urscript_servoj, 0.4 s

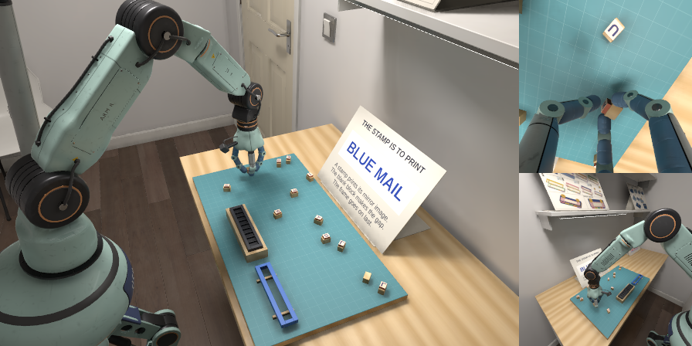R joints -25 35 96 -8 42 -50, 457 214 58, -1 -3 -100, 17 99 -3, 19, tips 0 -15 145, 17 7 146, -17 8 146. Torso joints 252. Base. Camera 169 -698 755, 26 76 -60, 94 -35 -3
servoj([-0.4341, 0.6025, 1.6787, -0.1400, 0.7417, -0.8684])
rq_move(220)
set_thumb([0.000, -0.015, 0.145])
set_index([0.017, 0.007, 0.146])
set_middle([-0.017, 0.008, 0.146])
set_torso([0.252])
set_base([0.000, 0.000, 0.0000])

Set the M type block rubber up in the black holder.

servoj([-0.5393, 0.6971, 1.5340, -0.3793, 1.0208, -0.6235])
rq_move(247)
set_index([0.012, 0.007, 0.144])
set_middle([-0.012, 0.007, 0.144])
